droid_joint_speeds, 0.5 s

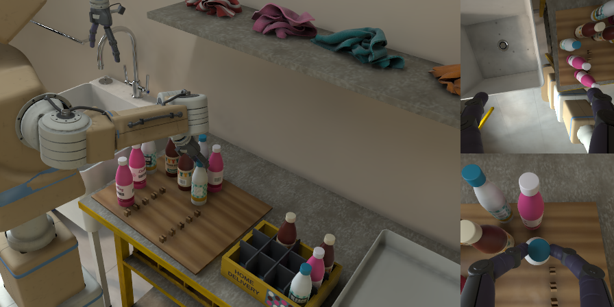R joints 84 9 -110 78 -56 -31 -116, 529 -120 184, 51 1 -86, 2 -100 0, 22, tips 0 -17 146, 0 21 146. L joints 133 18 -132 75 -77 45 -134, 454 280 454, 0 0 -100, 0 -100 0, 126, tips 0 75 146, 0 -74 147. Torso joints 678. Base. Camera -275 -959 1051, 61 54 -58, 70 -71 7

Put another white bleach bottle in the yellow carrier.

[0.29, 0.21, 0.14, 0.36, -0.32, 0.14, 0.20, 0.95, 0.000, 0.000, 0.000, 0.000, 0.000, 0.000, 0.01, -0.01, 0.00, -0.01, -0.01, 0.01, -0.01, 0.00, 0.000, 0.000, 0.000, 0.000, 0.000, 0.000, -0.003, 0.000, 0.000, 0.000]
